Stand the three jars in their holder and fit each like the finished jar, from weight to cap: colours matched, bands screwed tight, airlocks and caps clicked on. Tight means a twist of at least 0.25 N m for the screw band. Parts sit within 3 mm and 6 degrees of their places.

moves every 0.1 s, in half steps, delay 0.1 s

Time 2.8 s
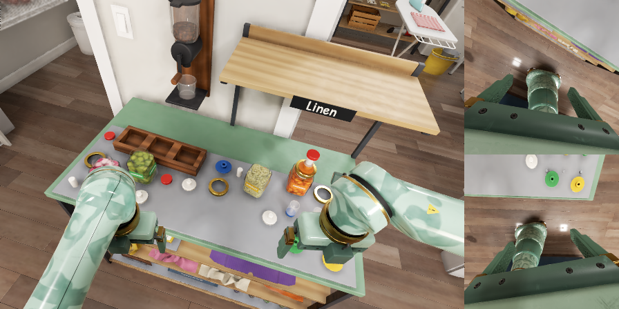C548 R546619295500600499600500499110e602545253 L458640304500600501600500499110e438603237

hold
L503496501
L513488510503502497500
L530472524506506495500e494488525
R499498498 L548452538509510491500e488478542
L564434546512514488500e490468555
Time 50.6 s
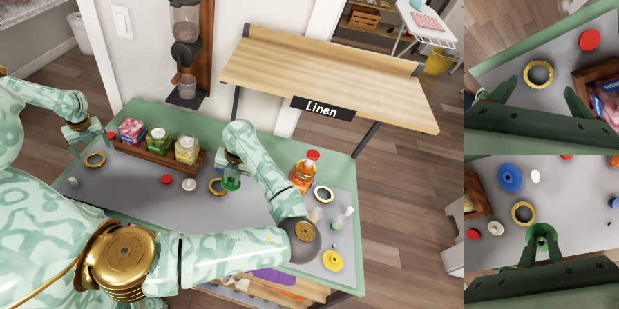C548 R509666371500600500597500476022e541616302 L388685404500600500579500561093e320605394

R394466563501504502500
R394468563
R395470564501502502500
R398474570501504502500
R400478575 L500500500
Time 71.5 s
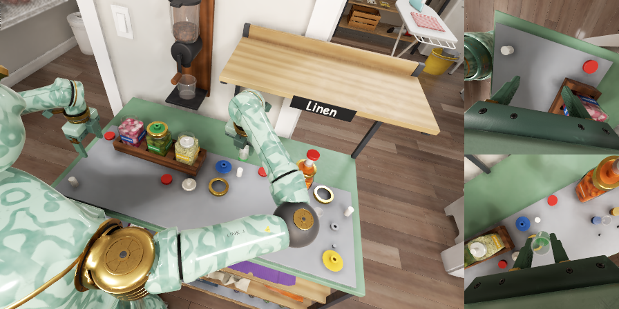C548 R518647389513597523588500453033e539611308 L393670399500600500522500598084e324636394

R382488550500492500500
R382490550500492500500
R382490550501492502500
R382492550501492502500
R382492550503490501500
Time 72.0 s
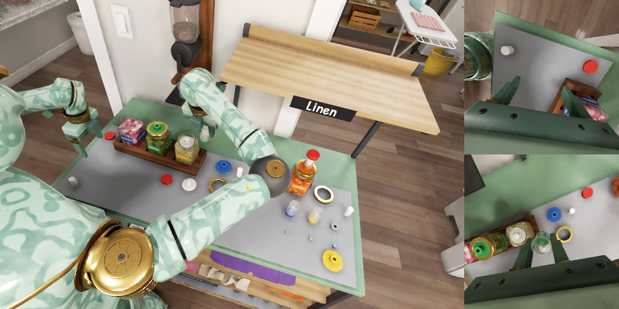C548 R486644402511597523591499459033e528606333 L393670399499600500522500598084e324636394

R381494551503490501500
R382496550501492502500
R388496548501492502500e411498566
R399498543503492501500e413504556
R416502538
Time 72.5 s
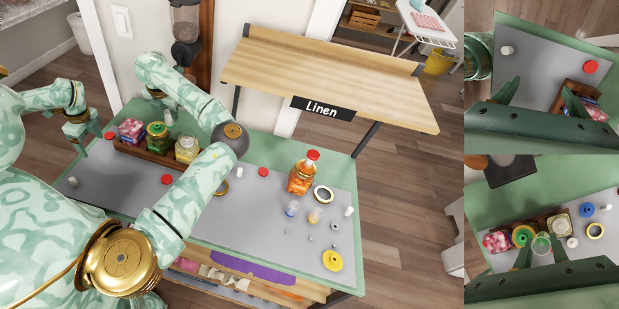C548 R455643416509597523594499466033e506602353 L393670399499600500522500598084e324636394

R442504526503496501500
R473504512
R495500502
hold
hold
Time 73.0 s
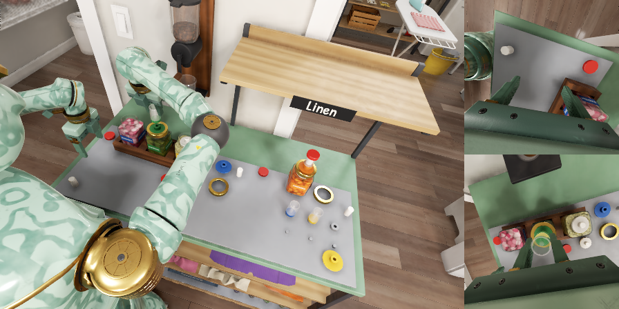C548 R444644421508597525595500469033e494603359 L393670399500600500522500598084e324636394

hold
R500508500
R500518500500498500500
R500522500500484500500
R500522500500470500500
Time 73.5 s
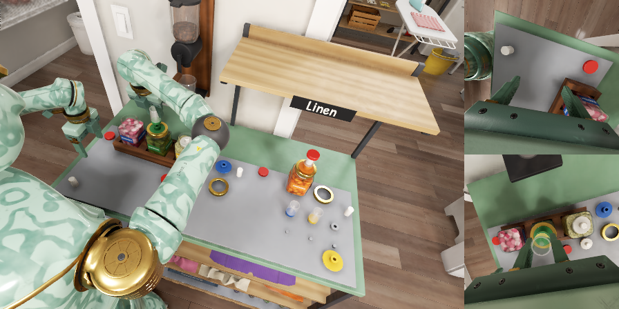C548 R444647421507597525596500471033e494604359 L393670399500600500522500598084e324636394

R500520500500464500500
R498518501500466500500
R497520499499480498500
R499520498
R500522500500498500500
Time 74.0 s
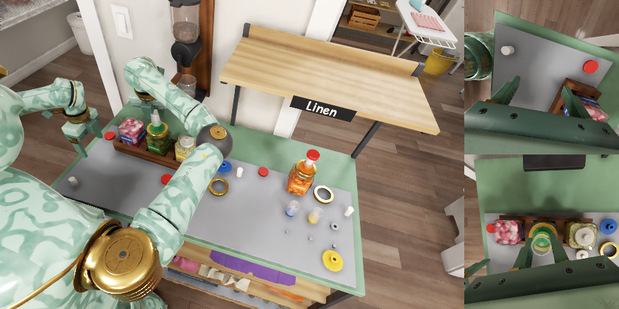C548 R444650421501596526600500495033e497611359 L393670399500600500522500598084e324636394

R500520500
R500510500
R500502500
R500500500
hold
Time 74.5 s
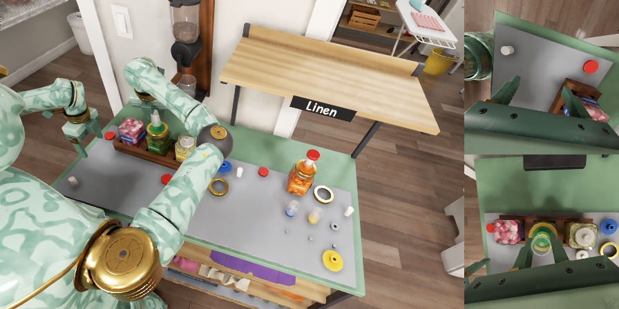C548 R444651421501597526600500496033e497611359 L393670399500600500522500598084e324637394

hold
hold
R500500500500500500514
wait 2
R499498498
R499478498
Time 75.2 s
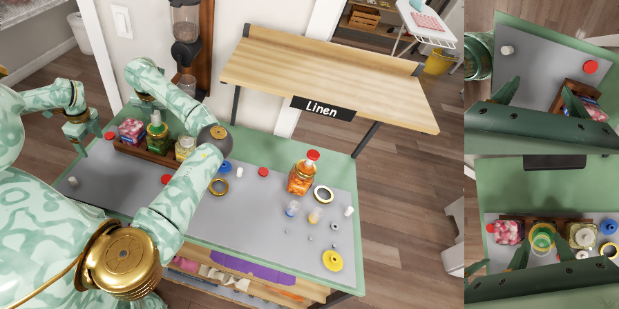C548 R444651421501597526600500496047e497611359 L393670399500600500522500598084e324636394

R499446498
R510434483500506500500
R525450454500514500500
R539484435500522500500
R542520428500524500500e559498465
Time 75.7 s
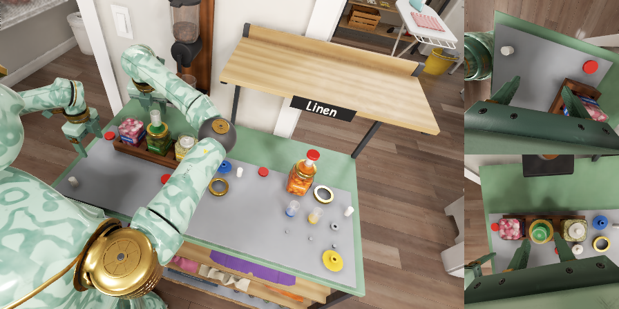C548 R446640417502597526600500491047e500602356 L393670399500600500522500598084e324636394

R536542438498522501500e549516472
R525552454498518501500 L500500500
R516542471497514499500
R507520486
hold
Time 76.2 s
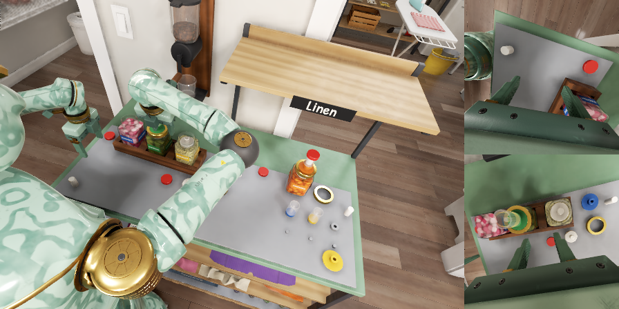C548 R455649403507597525596500473047e511605349 L393670399500600500522500598084e324637394

R499500498500500500500
hold
hold
B500497500
B499489500
B499477501
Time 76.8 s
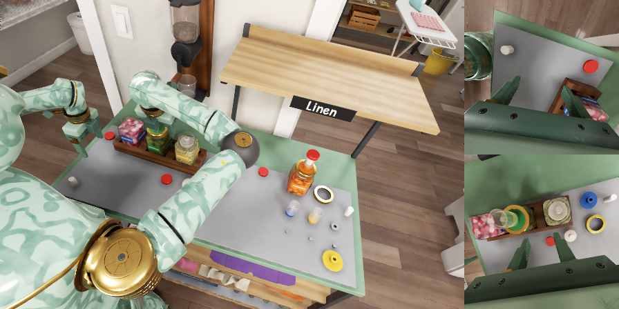C548 R455649402508597525596500472047e512605349 L394670399500600500522500598084e325636394

L505498496500500500500 B499466501
B498457501
B497450501
B497445501
B497444501
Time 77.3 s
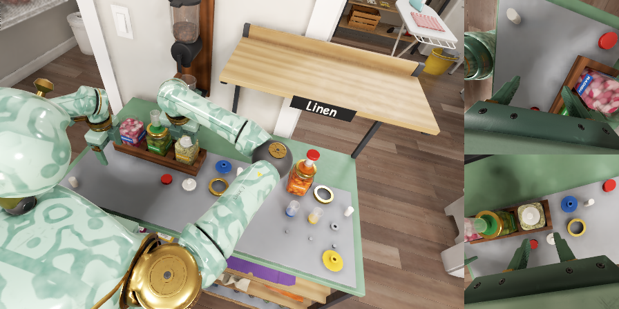C548 R476649395507597525596500473047e530605343 L415670392500600500522500598084e343637387

B498446501
B498451501
B498459501
B498469501
B499480500
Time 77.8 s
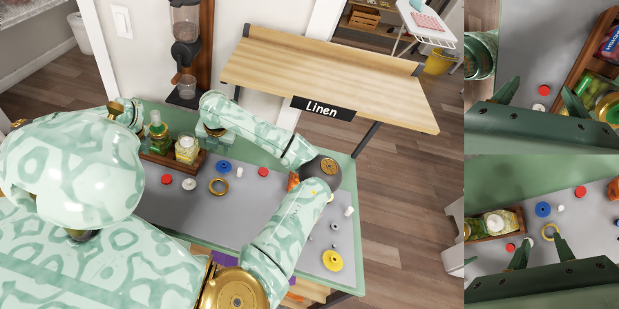C548 R501649387507597525596500473047e556605335 L439670383500600500521500598084e368637378

hold
L496500502
hold
hold
hold
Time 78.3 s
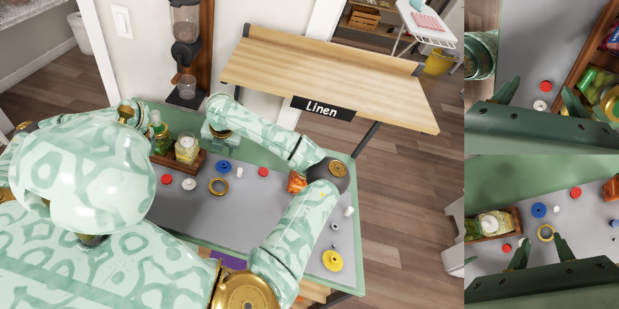C548 R503649386507597525596500473047e560605333 L442670383500600500521500598084e373637376

hold
hold
R522504481 L523502498500482500500
R549510463 L552504499500462500500
R575516447 L572510499500448500500
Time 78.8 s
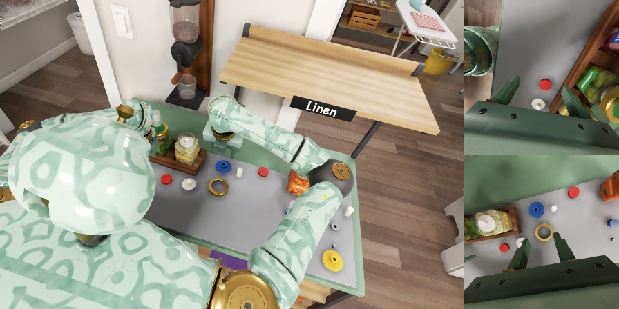C548 R506650384507597525596500473047e562605332 L445671383500600499512501599084e375636377

R586520437 L576518499502440499500
R592524431 L576526499502438499500
R597526428 L576530499502436499478
R601528426 L576534499500436500500
R601530426498500501497 L572538499502438499460e566518495
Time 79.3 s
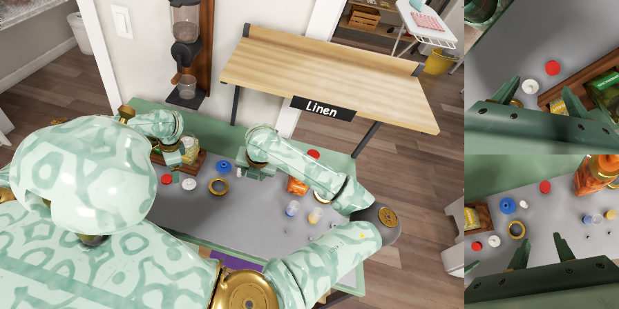C548 R530656366507596525596500473047e581611310 L466677382499600500457500590084e392635380

R601532426 L558540498502446499460
R598532425499500498500 L543538498501456497460
R596532426 L523524498501474497486
R597534428 L506508499
R599534427 L498500501502498499500
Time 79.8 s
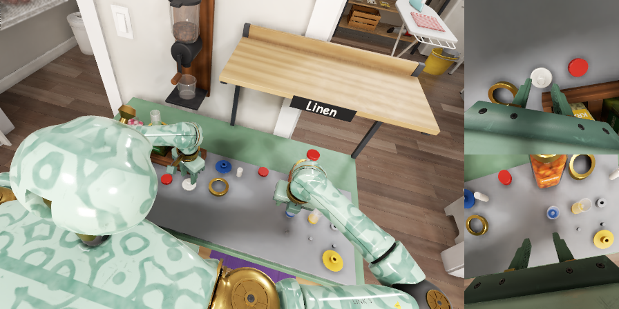C548 R557665347506597525596500474044e591616274 L478686382500600500426500568040e405639379

R597536428
R597538428 L499500498
R595540429
R591544433
R582546439
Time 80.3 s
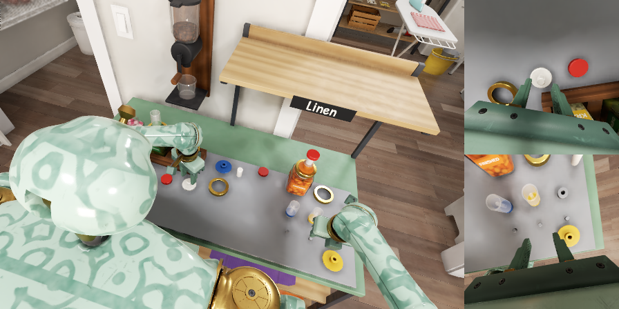C548 R584676328506597525596501473044e586612244 L477686382500600500426500567040e405639379

R564546452e484500463
R544542467
R523524483
R506508493
hold
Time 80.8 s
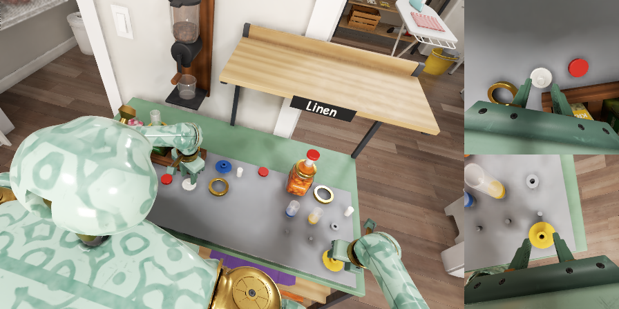C548 R597686319506597525596501473044e582611236 L477686382500600500426500567040e405639379

hold
R499514503499500498500 L500518496
R499530507 L499538492498500501500
R500534504 L499540494
R498526501 L499530498
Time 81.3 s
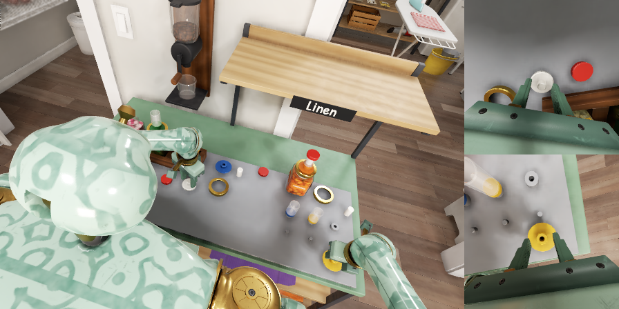C548 R596690319507597525596500473044e583612237 L477691381500600499426500567040e405642378

R499514498 L500516500
hold
hold
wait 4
R502500499
hold
